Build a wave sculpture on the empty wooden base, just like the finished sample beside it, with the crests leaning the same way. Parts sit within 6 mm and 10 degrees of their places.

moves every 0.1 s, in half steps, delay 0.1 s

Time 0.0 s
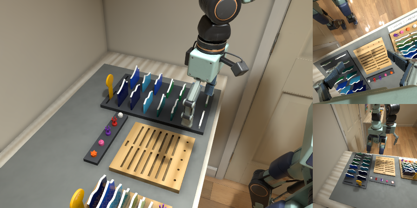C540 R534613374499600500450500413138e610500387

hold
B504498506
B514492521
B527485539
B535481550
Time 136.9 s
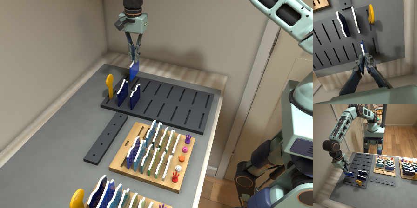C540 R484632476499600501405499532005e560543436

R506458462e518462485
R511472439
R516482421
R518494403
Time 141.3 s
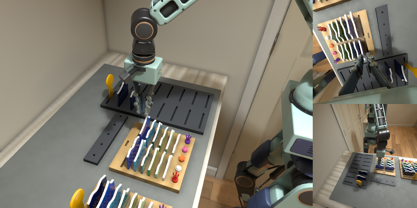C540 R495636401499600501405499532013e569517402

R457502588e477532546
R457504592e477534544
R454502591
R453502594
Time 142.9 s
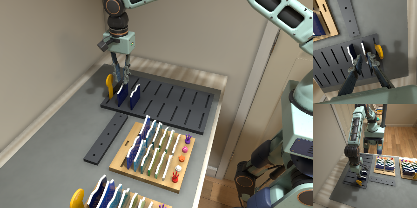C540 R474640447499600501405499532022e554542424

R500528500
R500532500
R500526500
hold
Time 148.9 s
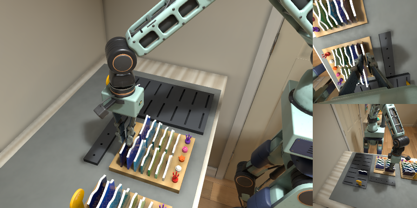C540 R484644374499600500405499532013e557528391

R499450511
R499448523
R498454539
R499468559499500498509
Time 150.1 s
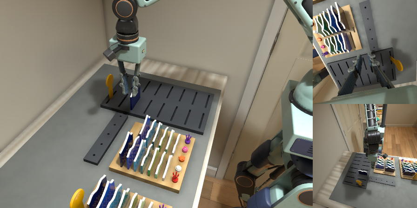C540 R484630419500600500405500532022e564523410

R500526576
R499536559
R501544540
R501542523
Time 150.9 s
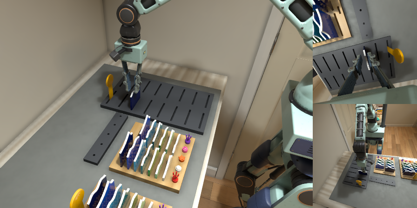C540 R485642436500600500405500532022e560531420

hold
R500510500
R498522501
R500524500
R500518500
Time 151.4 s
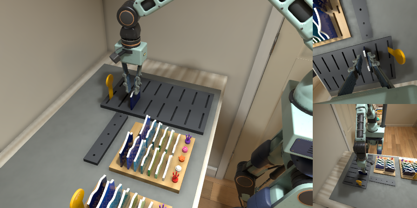C540 R485645436500600500405500532022e559532420

R500510500
hold
hold
R500500500500500500478
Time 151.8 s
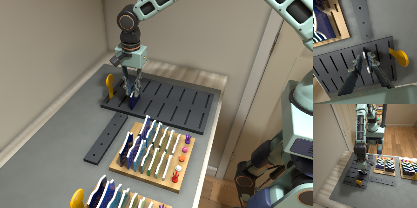C540 R484647436500600500405499532022e559533420

hold
hold
hold
hold
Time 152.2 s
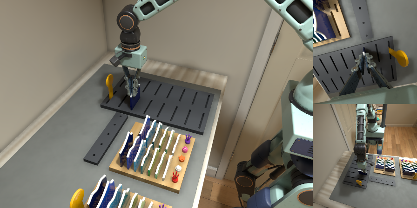C540 R484647436500600500405499532006e559533420

hold
hold
hold
R500488500
R500474500
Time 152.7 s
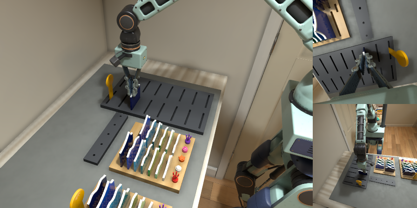C540 R484647436500600500405500532005e559533420

R501458497
R500448494
R502450480
R504458467e517476488
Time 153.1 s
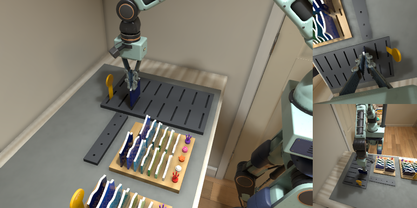C540 R484638435499600500405499532005e561529419

R507468451
R510476436
R511488418
R512496410
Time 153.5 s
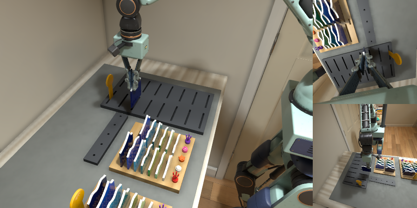C540 R486631423499600501405499532005e564524414

R513502405
R514506403
R514512409
R512520422
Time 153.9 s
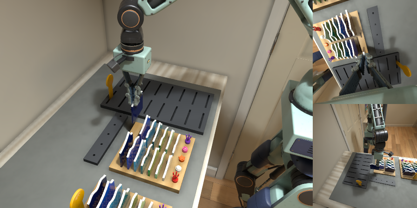C540 R489632402499600501405499532005e566520405

R508530447
R506536466
R503532484
R501522496
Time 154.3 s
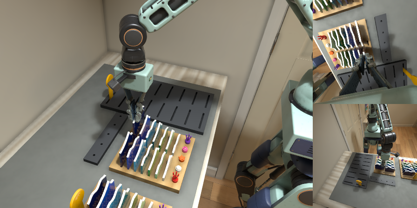C540 R490639392500600500405500532005e564521399

R500512500
hold
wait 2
R499502503
R499506503
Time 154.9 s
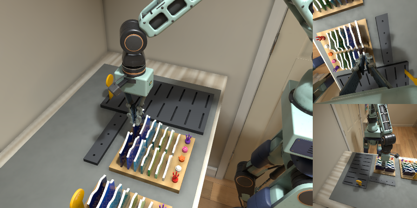C540 R490641391500600500405499532005e563522399

R500510500
R500514500e496506506
R500518500e494508506
R500520500e492508503
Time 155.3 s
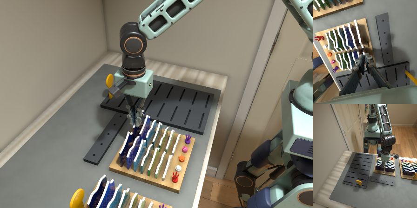C540 R490643392500600500405500532005e562523399

Re496504499
R500504500
hold
hold
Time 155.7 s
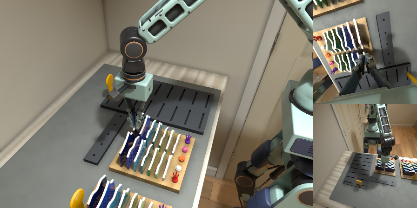C540 R490646392500600500405499532005e561524400

R500502500501500502510
R500500500501500502503
R500500500500500500503
hold
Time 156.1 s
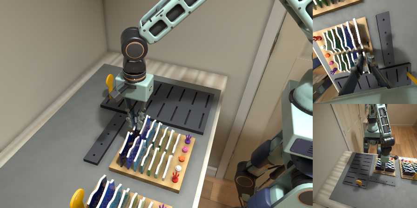C540 R490646392499600500405499532015e561524400

R500492500
R500478500
R497462505
R492448515
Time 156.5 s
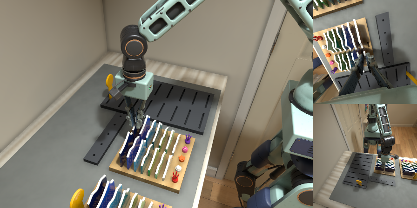C540 R490644392499600500405499532012e562523400

R483446531
R475456551
R466472568500502500514
R457484586
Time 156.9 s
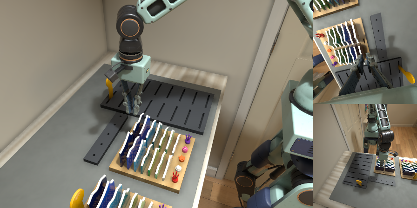C540 R487633398499600500405499532012e564521402

R453492594
R451498599501500502500
R449500601
R449500601
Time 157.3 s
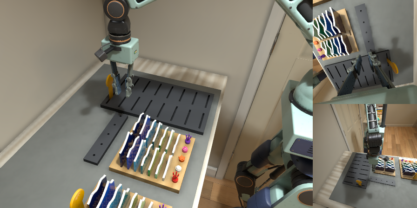C540 R477630418499600500406499533026e559528410

R451500599
R450500597503500501500
R456502584
R463506567
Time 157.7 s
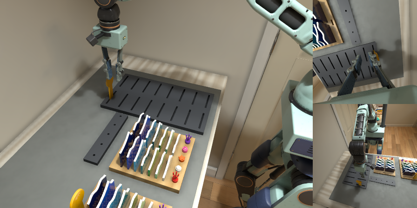C540 R467630440499600500406499533026e551544419

R476510548501500504500
R485516526
R494514508
hold
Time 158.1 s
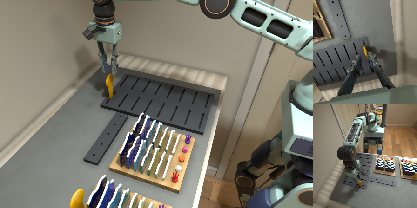C540 R462633451498600501406498533026e547559423

hold
hold
hold
hold
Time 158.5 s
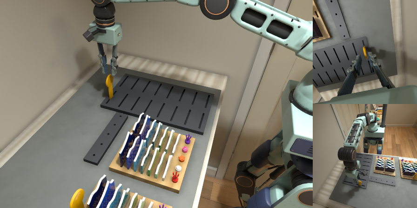C540 R462633451497600501406497533026e547558423

R497516499
R497530499
R500534500
R500524500
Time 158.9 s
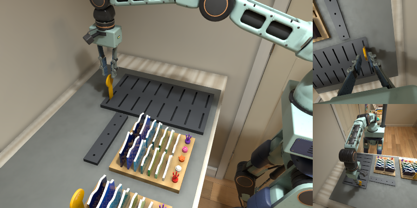C540 R461637451497600501406497533026e546560423

R500514500
hold
hold
R500500500500500500474
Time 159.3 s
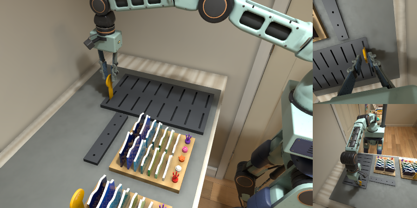C540 R461640451497600501406497533026e546561424

hold
R500500500
hold
hold
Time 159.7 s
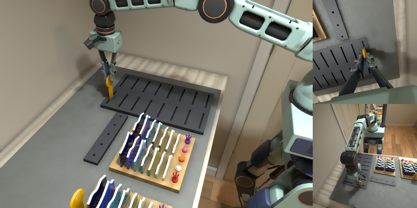C540 R461640451497600501406497533006e546561424

hold
hold
hold
R500488500
R500474500
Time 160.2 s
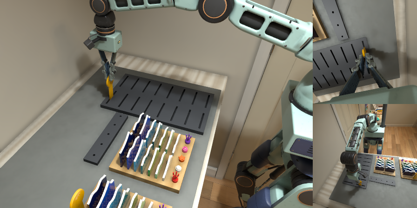C540 R461640451497600501406497533005e546561424

R501458497
R502452493
R509458476
R518474452e519436487
